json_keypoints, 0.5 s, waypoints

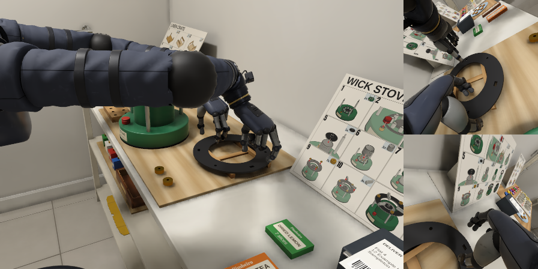R 633 -282 70, -1 0 -100, 39 -92 0, 58, tips 15 10 125, 24 84 126, 6 83 126, -10 40 66, -22 39 60. L 606 -95 49, 0 -1 -100, -21 98 -1, 58, tips 15 -11 124, 24 -83 125, 6 -84 125, -10 -40 66, -21 -39 60. Base. Camera 103 -832 479, 49 76 -43, 85 -53 2
{"right": {"points": [633.7, -282.4, 190.1, 617.6, -246.1, 70.3, 648.0, -318.4, 69.9], "thumb": [14.9, 9.8, 124.8], "index": [23.5, 83.6, 125.7], "middle": [5.8, 82.8, 125.8], "ring": [-9.7, 40.0, 65.7], "little": [-21.6, 39.0, 59.7]}, "left": {"points": [606.7, -93.9, 168.7, 598.1, -57.0, 48.4, 614.3, -132.8, 49.0], "thumb": [15.2, -10.9, 124.4], "index": [23.6, -83.2, 125.4], "middle": [6.0, -83.6, 125.3], "ring": [-10.0, -40.3, 66.2], "little": [-21.0, -38.7, 59.5]}, "base": [0.0, 0.0, 0.000]}

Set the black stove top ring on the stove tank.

{"right": {"points": [644.3, -275.9, 166.8, 635.7, -237.1, 47.0, 652.0, -313.7, 46.6], "thumb": [14.9, 10.5, 124.8], "index": [23.5, 83.2, 125.7], "little": [-21.4, 39.0, 59.8]}, "left": {"points": [606.5, -93.7, 166.6, 598.4, -56.6, 46.2, 614.9, -132.8, 46.9], "thumb": [15.4, -11.1, 124.3], "index": [23.6, -83.5, 125.4], "middle": [6.1, -84.0, 125.2], "ring": [-10.0, -40.4, 66.3], "little": [-21.4, -38.8, 59.6]}, "base": [0.2, 0.1, 0.000]}
